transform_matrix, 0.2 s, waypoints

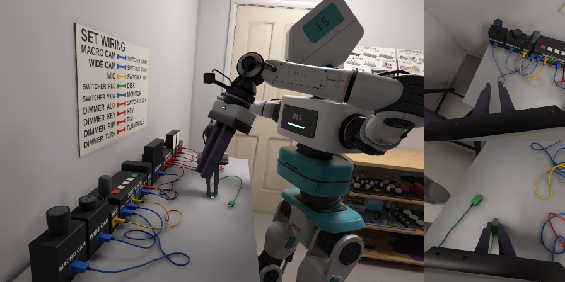R 409 -123 16, 7 42 -90, 99 -17 0, 19. L 571 255 261, 38 4 -93, 10 -99 0, 21. Base. Camera 742 784 468, -32 -92 -23, -95 30 9
right matrix: 0.149 0.986 0.071 0.409 0.892 -0.165 0.422 -0.123 0.427 0.000 -0.904 0.016; gripper: 0.019
left matrix: 0.921 0.102 0.375 0.571 0.095 -0.995 0.038 0.255 0.377 0.000 -0.926 0.261; gripper: 0.021
base: 0.000 0.000 0.000

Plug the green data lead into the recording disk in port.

right matrix: 0.150 0.986 0.072 0.409 0.892 -0.166 0.420 -0.123 0.426 0.001 -0.905 0.022; gripper: 0.000
left matrix: 0.921 0.102 0.375 0.572 0.095 -0.995 0.038 0.255 0.377 0.000 -0.926 0.261
